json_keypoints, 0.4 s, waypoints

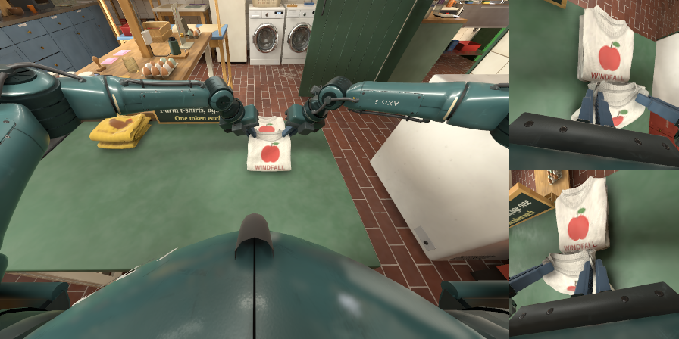R 582 -113 89, 35 39 -85, 14 -92 -36, 7. L 581 10 88, 36 -37 -85, -13 -93 35, 6. Base. Head 0 50. Camera 106 0 462, 64 0 -77, 0 -100 0
{"right": {"points": [540.1, -159.9, 191.4, 580.3, -101.0, 94.0, 584.1, -126.0, 84.2]}, "left": {"points": [538.3, 54.5, 190.5, 579.8, -2.5, 92.6, 583.2, 21.9, 83.4]}, "base": [0.0, 0.0, 0.000], "head": [-0.001, 0.872]}

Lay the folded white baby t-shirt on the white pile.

{"right": {"points": [655.0, -172.6, 172.6, 708.1, -105.4, 87.5, 714.5, -129.2, 76.9]}, "left": {"points": [651.4, 62.8, 170.9, 705.0, -2.2, 84.5, 710.9, 21.8, 74.2]}, "base": [-0.1, 0.0, 0.000]}
